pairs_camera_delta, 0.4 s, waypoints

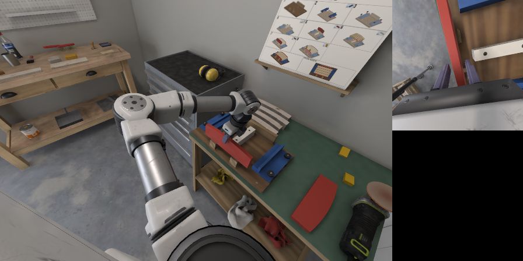R 146 36 702, -14 58 80, 77 -45 46, 36. Base. Head 22 45. Camera 662, 0 -71 -71

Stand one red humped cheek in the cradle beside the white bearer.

position x=+0 y=+0 z=+0 grip=-36 | base forward=+0 left=+0 turn_left=+0.0 | head pan=-0.1 tilt=+0.0
